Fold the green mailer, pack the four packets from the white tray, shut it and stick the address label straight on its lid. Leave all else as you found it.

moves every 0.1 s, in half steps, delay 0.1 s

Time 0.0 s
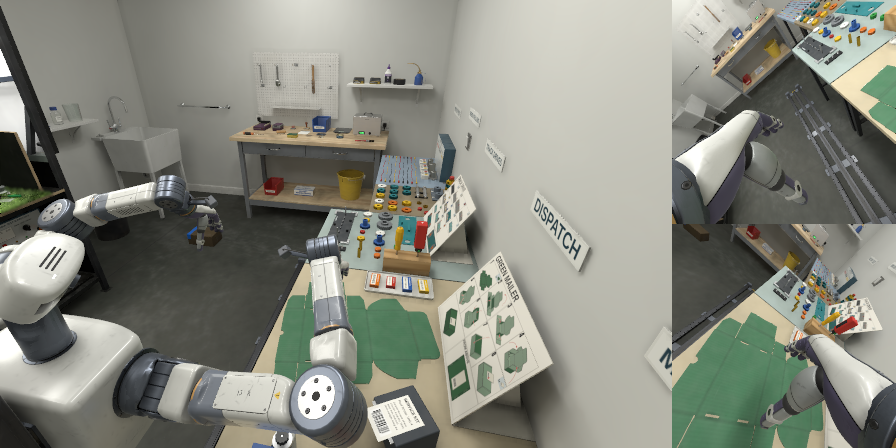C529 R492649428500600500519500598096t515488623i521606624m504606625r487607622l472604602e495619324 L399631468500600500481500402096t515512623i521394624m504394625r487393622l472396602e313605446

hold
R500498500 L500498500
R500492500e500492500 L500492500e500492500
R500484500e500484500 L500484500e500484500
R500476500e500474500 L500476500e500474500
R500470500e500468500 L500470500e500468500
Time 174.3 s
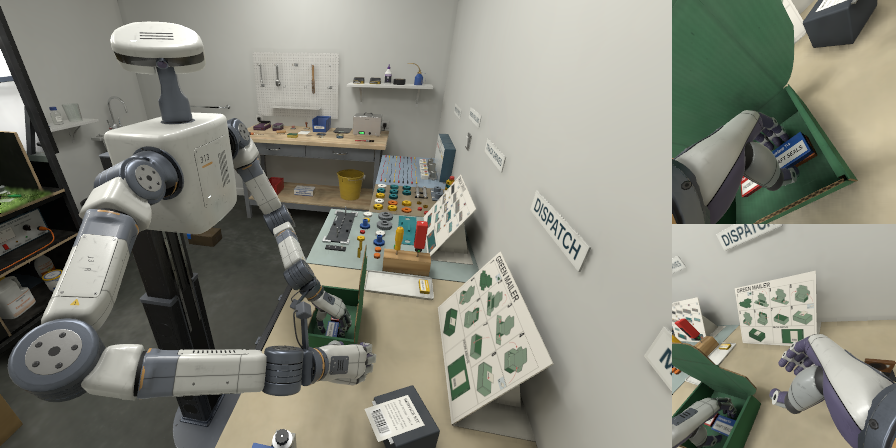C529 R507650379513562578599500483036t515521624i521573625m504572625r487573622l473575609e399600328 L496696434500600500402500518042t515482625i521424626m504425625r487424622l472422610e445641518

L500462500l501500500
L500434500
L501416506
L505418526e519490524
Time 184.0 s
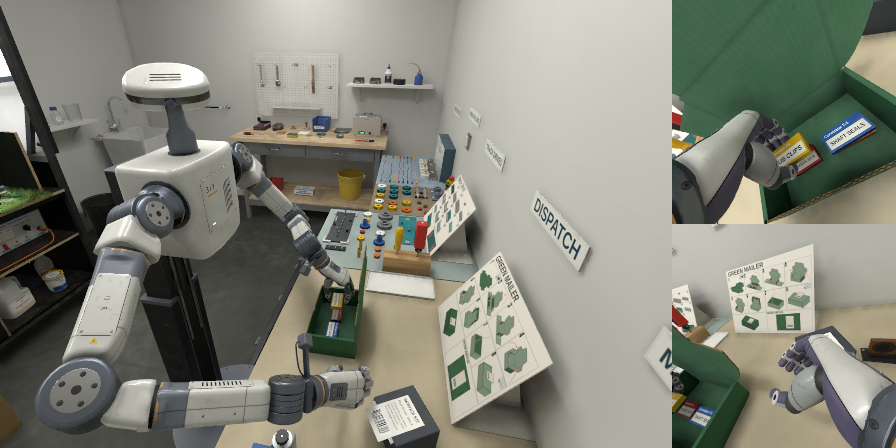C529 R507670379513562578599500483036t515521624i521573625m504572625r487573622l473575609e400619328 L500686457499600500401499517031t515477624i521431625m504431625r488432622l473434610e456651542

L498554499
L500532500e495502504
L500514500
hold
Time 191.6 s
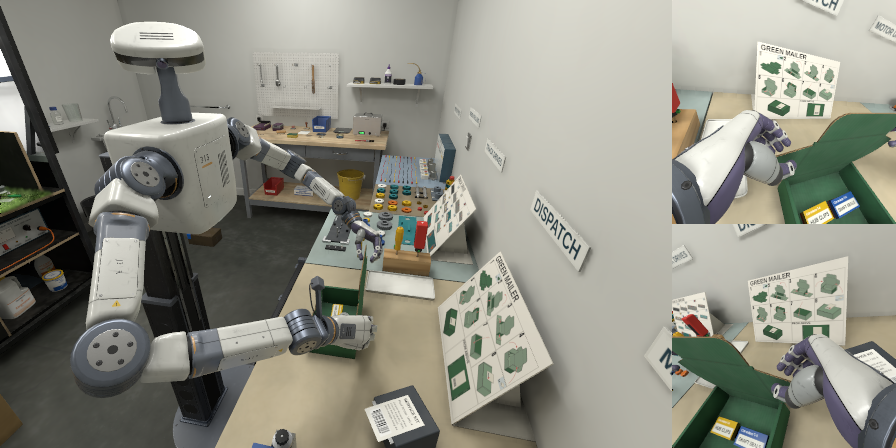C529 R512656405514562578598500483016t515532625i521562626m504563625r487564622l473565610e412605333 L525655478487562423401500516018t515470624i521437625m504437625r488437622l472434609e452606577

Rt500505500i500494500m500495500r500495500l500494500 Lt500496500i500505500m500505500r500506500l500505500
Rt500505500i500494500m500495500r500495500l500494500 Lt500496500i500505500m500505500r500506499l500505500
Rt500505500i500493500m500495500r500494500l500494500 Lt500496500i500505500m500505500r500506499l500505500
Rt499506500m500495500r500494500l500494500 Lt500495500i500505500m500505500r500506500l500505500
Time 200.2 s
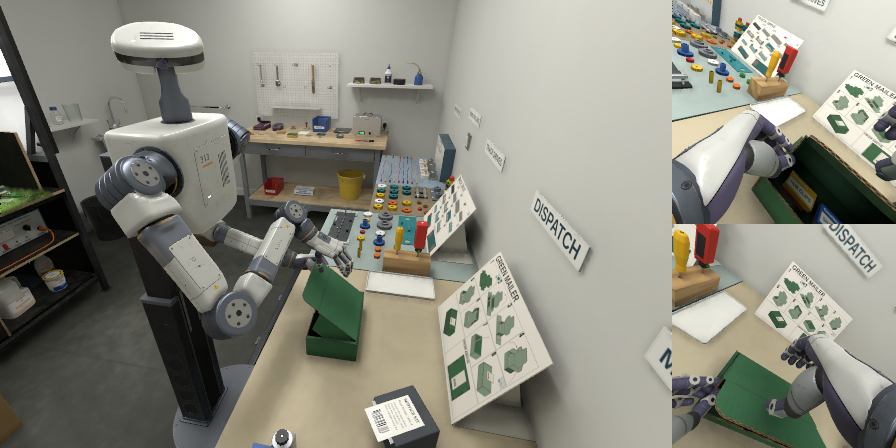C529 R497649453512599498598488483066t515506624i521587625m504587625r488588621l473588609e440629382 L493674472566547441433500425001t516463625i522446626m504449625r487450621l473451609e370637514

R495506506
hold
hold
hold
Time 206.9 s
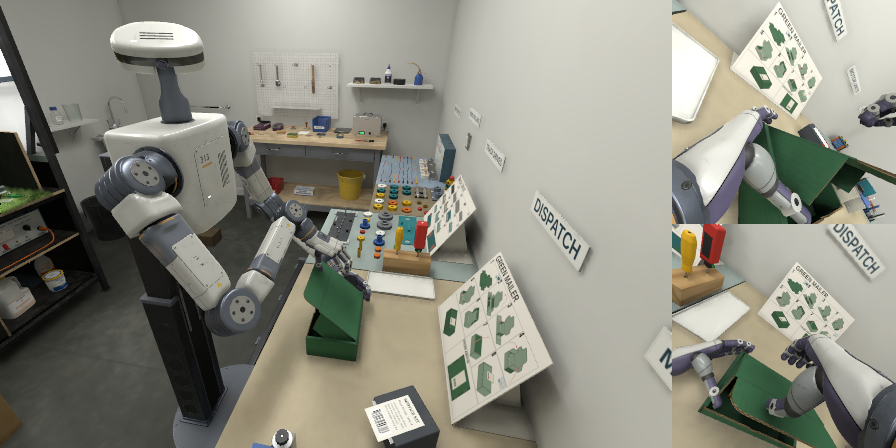C529 R496650455512599498598488483065t515507625i521587625m504587625r488588621l473588609e441630384 L508683465484504401401495516096t515531612i521376612m504376613r488375610l471381590e430639548

hold
Lt500494504i500505504m500505504r500506504l501504504
Lt500490506l501507507
Li500506504m500505504r500505504
Lt500499500i500506504m500505504r500504503l500503503
Li500505503m500505503r500505503l500498498
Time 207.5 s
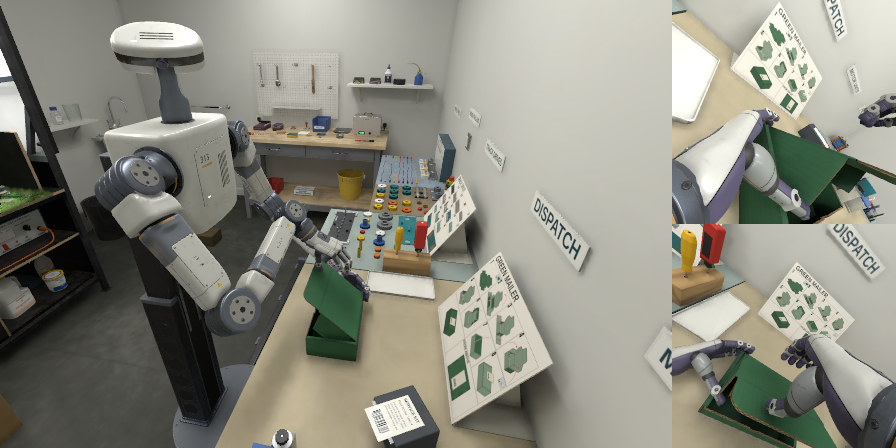C529 R496650455512599498598488483065t515507625i521587625m504587625r488588621l473588609e441630384 L508683465484504401401495516096t515523617i521381616m504380617r488381614l472386595e430639548

Lt500501499
Lt500498501m500502501
Lt500496503r500499500
Lt500491504i500506502m500504501r500501500
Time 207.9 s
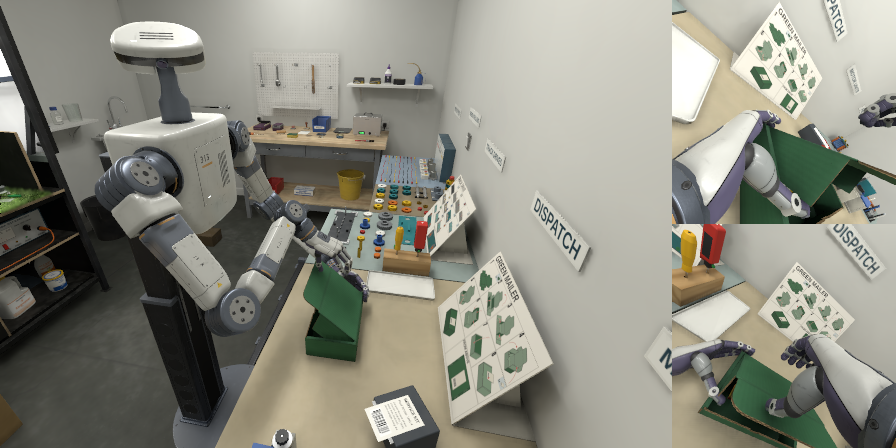C529 R496650455512599498598488483065t515507625i521587625m504587625r488588621l473588609e441630384 L508683465484504401401495516096t515523616i521386619m504385620r488385616l472384593e430639548

Rt500500499 Lt501476507i500514505m500508502r500503501
Lt501470506i500517505m500510502r500504502
Lt501480504i500510503m500507502r500502501
Rt500498500 L501500498t502489502i500507503m500511504
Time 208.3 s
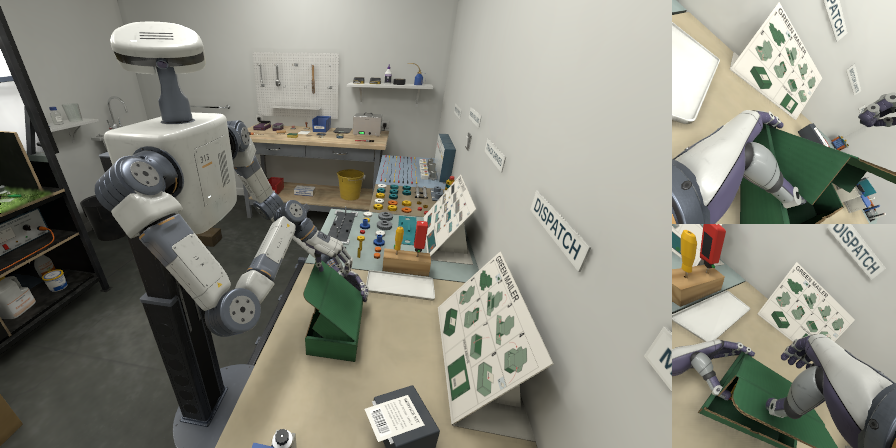C529 R496650455512599498598488483064t515508624i521587625m504587625r488588621l473588609e441630384 L507683465484504401401495516096t514507622i521398623m504389621r488385616l472384593e430639548

Lt504498502i500501502m500509504
R499504502t501497501 Lt504502501i499498501m500507503r499500500
R496508502 Lt505504500i499495499m499505502l500499500
R490516503500498503500 Lt505504499i499495499m499504501
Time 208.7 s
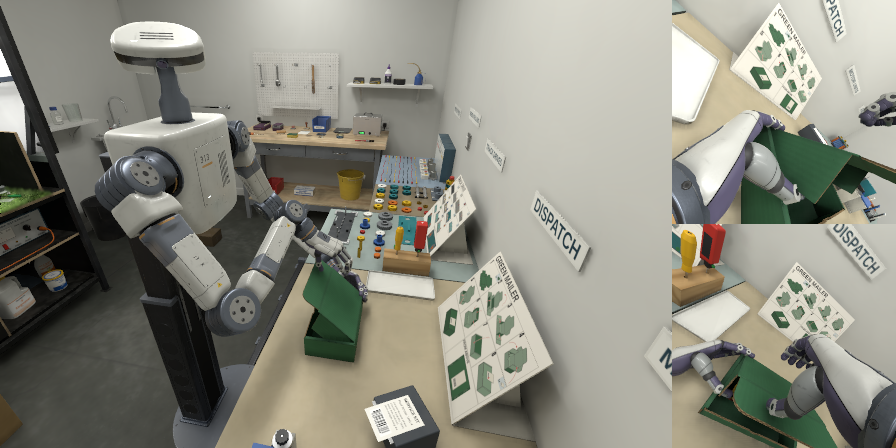C529 R497650455512599498598488483064t514508624i521587625m504587625r488588621l473588609e441630384 L508683465484504401401496516096t513508623i521400626m504390624r488386617l472384593e430640548

R486526505501498506500t501497500 Lt504503499i500497499r500499500
R482534507501500508500 Lt504503499i501498499l500501501
R484540511502500511500t501496500 Lt505503500m499503501
R488544513501500508500t502497500
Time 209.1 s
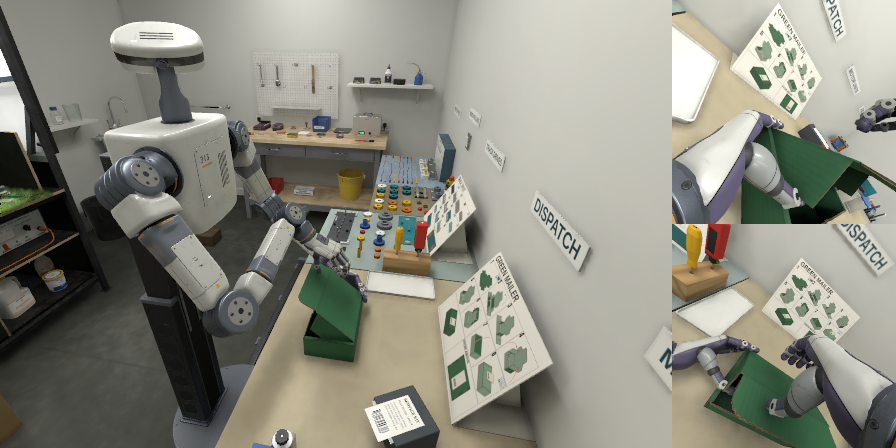C529 R494654456507600499598493484066t514506624i521587625m504587625r488588621l473588609e438632385 L507683465484504401401496516096t510514621i521395624m504391624r487385617l472384594e430640548

R492548514 Li500499500m499502500
R496550515t505500500 Lt507499501i500499500
R503550512497500490500e490506503 Lt506498501m500501500
R510546510496500482500t506502501 Lt506498501
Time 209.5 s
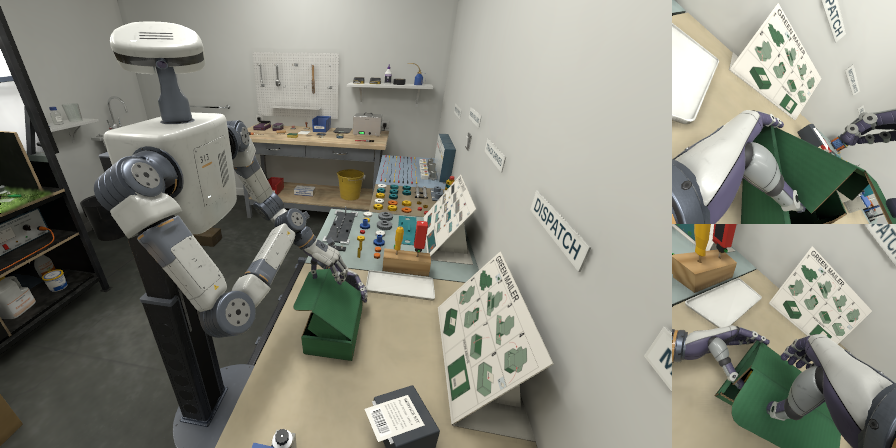C529 R493661458504600500599496484069t512503624i521587625m504587625r488588621l473588609e437633386 L507683465484504401401496516096t510518620i521394624m504392624r487385617l472384594e430640548

R516542502497500478500 Lt506499501
R520536497497502478500t506504501
R518526496498502483500
R515516496498500489500t503506501
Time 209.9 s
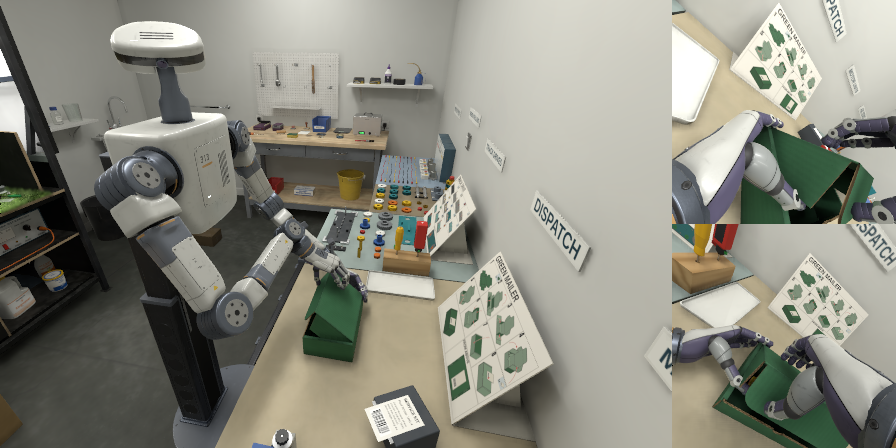C529 R496668459515599498598485485069t516503624i521587625m504587625r488588621l473588609e435634386 L508683465484504401401496516096t511516620i521394624m503390624r487385617l472384594e430640548

hold
R507506498t501506500
R504504498500502497500t500506500
Rt499505500
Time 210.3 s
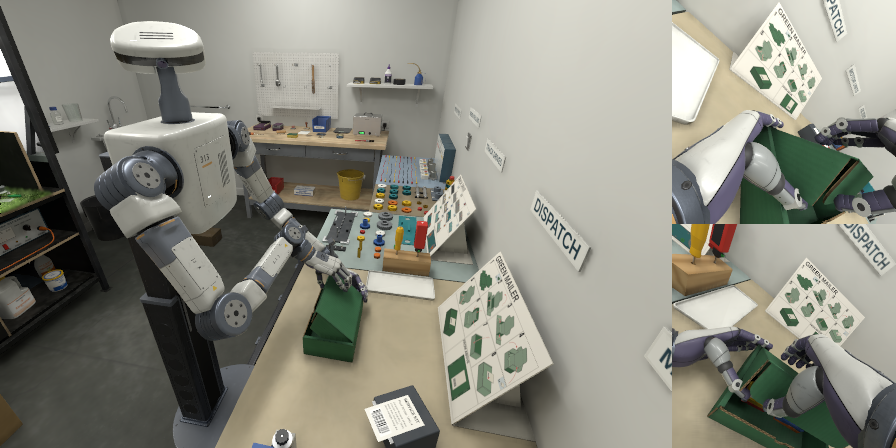C529 R497670459519598497597481485067t518505625i521587625m504587625r488588621l473588609e434634386 L508683465483504401401495516096t513517621i521394624m503390624r487385617l472384594e430639548

Lt502500500
Rt499504500
Rt499504500 Lt501500500
R503502500500500500500 L502500501500502500500m500501500
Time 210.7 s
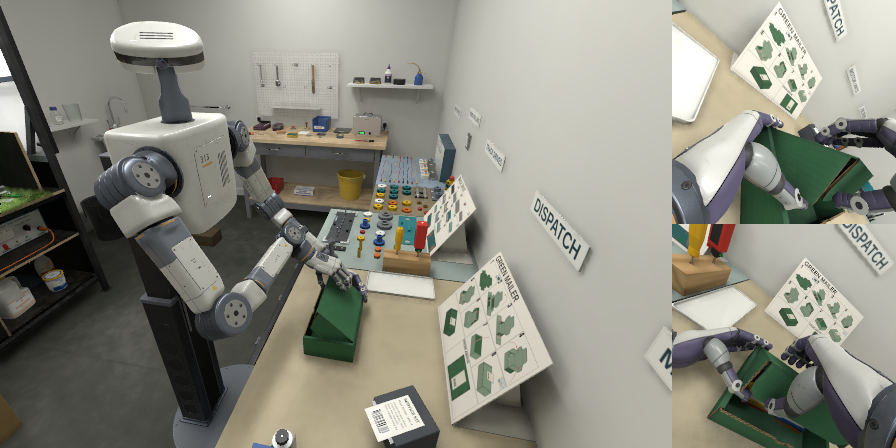C529 R498670459520598497597480484065t517507624i521587625m504587625r488588621l473588609e434634386 L508683465483504401401495516096t514516621i521394624m503389624r487385617l472384594e430639548

R503504500500500503500t498504500 L502502504500508500500t500501500m500499500
R504504498501502508500 L507502508503518500500l500502502
R505506496502504514500t498503500 L512504514503526500500l500505504
R506508495504506515500 L515506516503530500500t500498501l500507506
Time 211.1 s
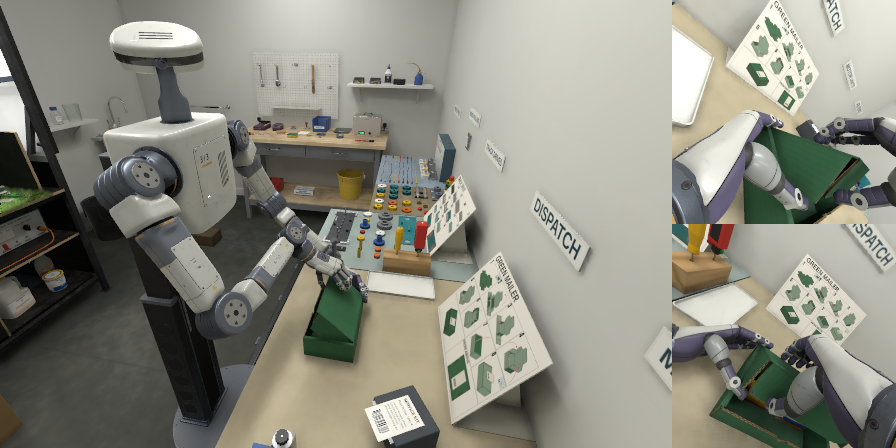C529 R497670459514599498597485483064t515508624i521587625m504587625r488588621l473588609e435634387 L508683466473505404404495527096t514517621i521394624m503387624r487385617l472386596e437637548

R505508494504506515500t499502500 L517506518503532500500m500502500r500502502
R501512496 L515504514503528500500r500505503
R495516496499502502500 L510502510501520498500
R490522500496502492500 L504502505500510500500
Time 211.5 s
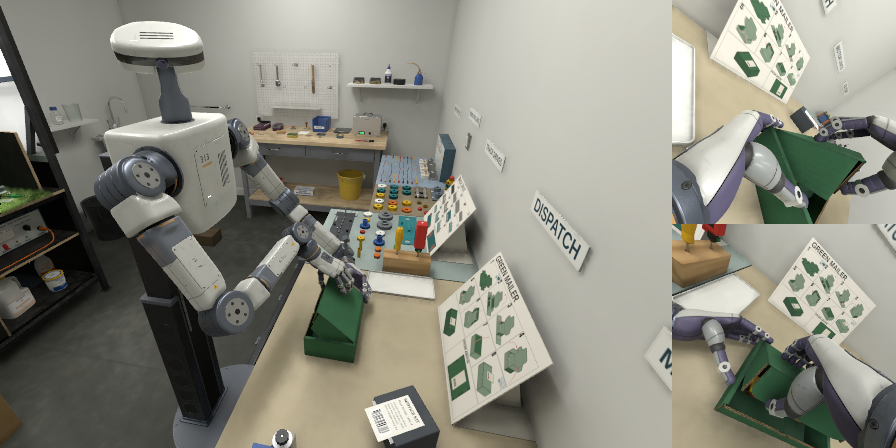C529 R498671458508600499598492480066t515506624i521587625m504588625r488588621l473588609e435634388 L510684469457506410410495543096t514516621i521394624m503389624r487388619l472392600e447634546

R487524500495502484500e486508495
R484528501496500482500
R486530499496500485500m500498500
R487530500497500490500m500497500
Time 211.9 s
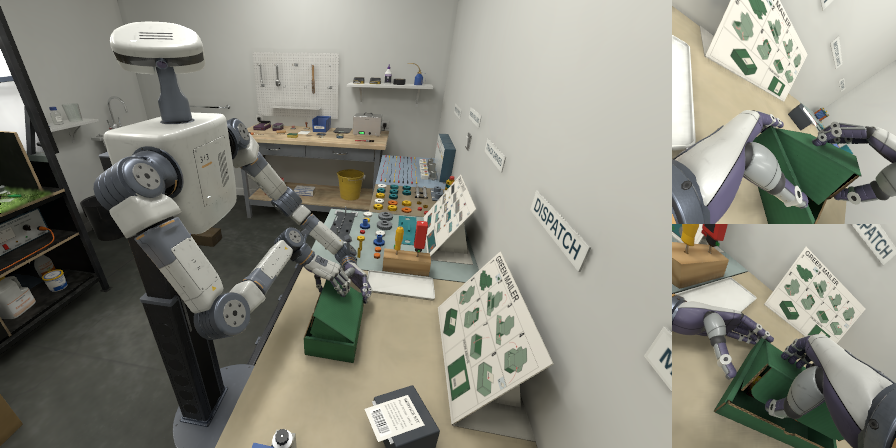C529 R496675459519598497596481480068t515506624i521588625m504589625r488588621l473588609e433636387 L510684470455506411411495545096t514515622i521394624m503389624r487389619l472392600e449634544

R490530500
R491526498500500503500t500505500m500498500r500495500l499497500
R494522498501500508500t501508500i500496500l499497500
R497516498t501509500l499498499
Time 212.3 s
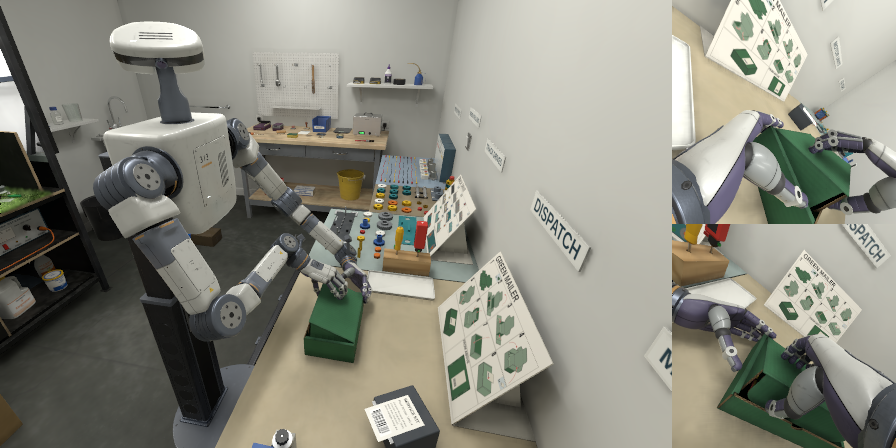C529 R494678459522597496595477480069t515505624i521588625m504590625r488585621l473585610e431637387 L510684470455506411411495545096t514515622i521394624m503388624r487389619l472392600e449634544

Rm500497501
hold
hold
R498510499500500503500t500505500i500498500m500498500 Lm500502501
R497510498t500501500i500499500m500499500r500500501l500499501
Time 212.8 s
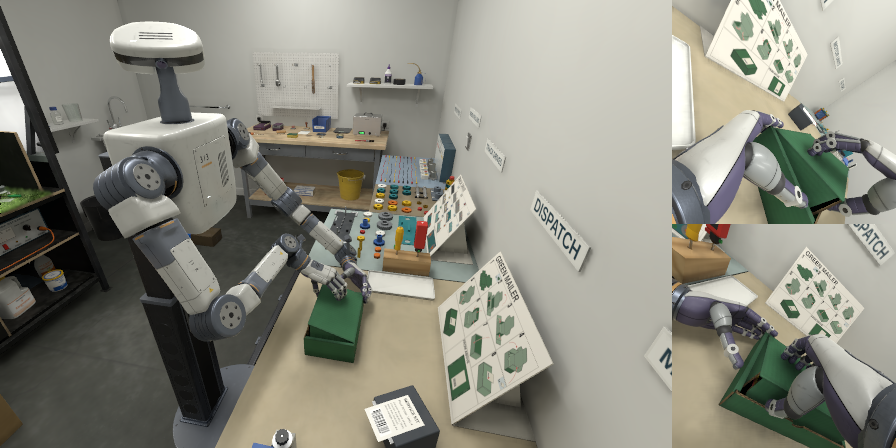C529 R494679459521598496596479480068t515506624i521587625m504590625r488584621l472585609e430637387 L510684470455506411411495545096t514515622i521394624m503388624r487389619l472392600e449634544

R494510495500500500500t500498500i500502500m500502500r500502500l500501501
R489510494t500497500i500503500m500504500r500504500l501502501
R488510493500500497500t500493500i500507500m500507500r500509500l501504499
R485510494t500483498i499518498m500516500r500523499l500516493
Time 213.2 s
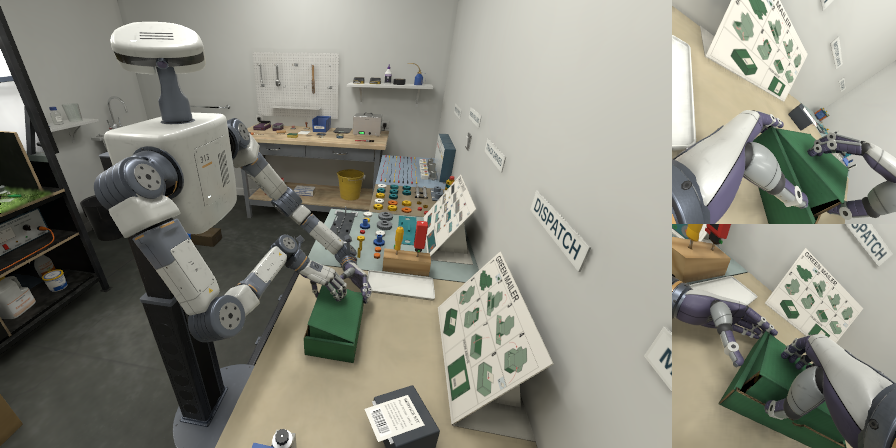C529 R493679459522597496595477480073t515504624i522590625m505592624r488586621l472587610e429637387 L510684470455506411411495545096t514515622i521394624m503389624r487389620l472392600e449634544

R484510495500498500500t500486499i499517498m499516500r500523499l499516493 L505496506
R486508499i499512497m499513500r500513499 L510492517
R487508500i500501500m500502500r500501500 L518486533
R488510503500500503500i500497501m500497500 L523484542i500497499m500499499
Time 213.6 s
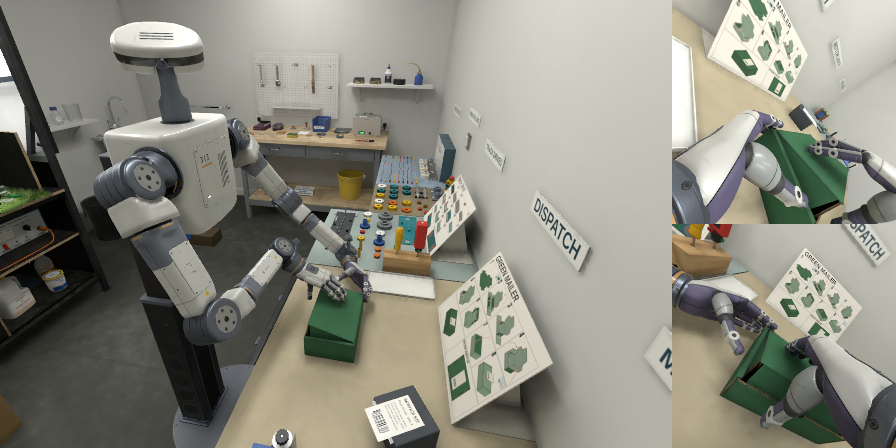C529 R490681458523597496595477481096t515488623i521609623m504610625r488610621l472602604e427638385 L511683471455506411411495545096t514515622i521394624m503390624r487389620l472392600e450633545

R485512504501500506500m500495501r500498501 L521484538t501501499i500497498
R485514504501500508500i500496501m500494501e499500502 L515488526m501499499
R483516502501500508500i500496502m500493502 L508494513
R486516502501500508500
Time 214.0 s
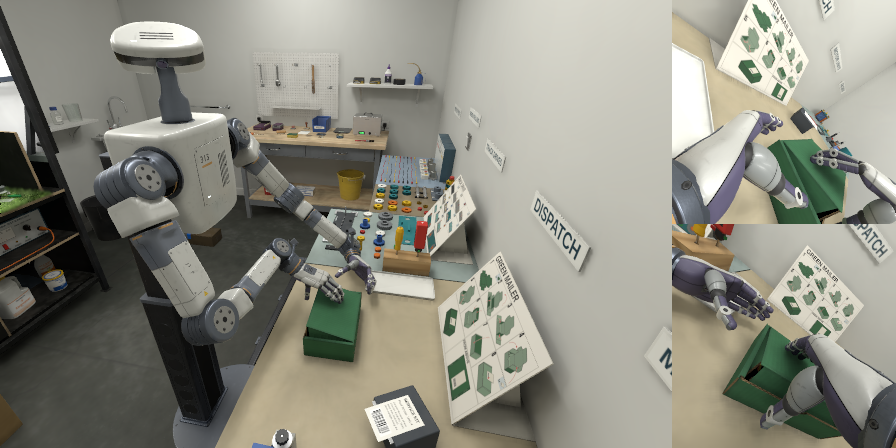C529 R488682459521598496596479481096t515488623i521608623m504610624r488607622l472604602e426639386 L515680478455506411411495545096t515516621i521391622m503389624r487389620l472392600e452631548

R486516502503500510500i500496502m500493502
R488516503502500511500m500492501
R492514501501500508500m500492501 L500500500
R492512501501500508500
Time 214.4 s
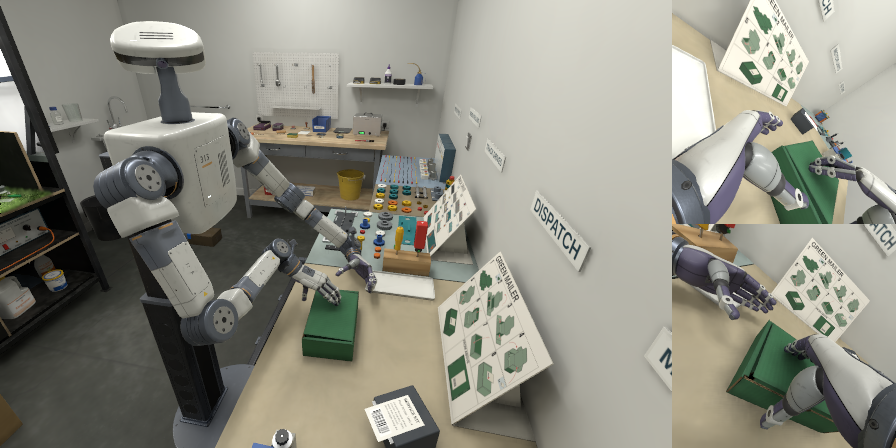C529 R486684459516599497597483481096t515488623i521604625m504609625r488607622l472604602e426639386 L515680479455506411411495545096t515516621i521391622m504389623r487389620l472392600e452631548

Rm500492502
hold
Ri500501500m500491502
Rm500490502
hold
